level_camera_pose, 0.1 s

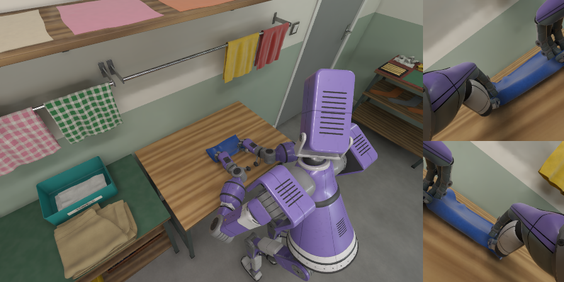R 207 1030 842, -37 83 43, -53 -56 63, 1, tips 17 43 121, 21 59 124, 4 60 124, -13 58 122. L 79 1029 754, -28 82 49, 41 57 -71, 3, tips 18 -42 121, 21 -59 125, 4 -60 124, -12 -57 122. Base. Camera 1052, 2 75 66, 100 -2 0
R552757460463583543447444563001t500500500i500500500m500500500r500500500 L520757438472582549541557429003t500500500i500500500m500500500r500500500 B500500500

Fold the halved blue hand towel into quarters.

R552758461463583543447444563000t500509497i500490497m501495499r500498500 L520758439472583549541556428000t500488496i500512496m500505498r500501500
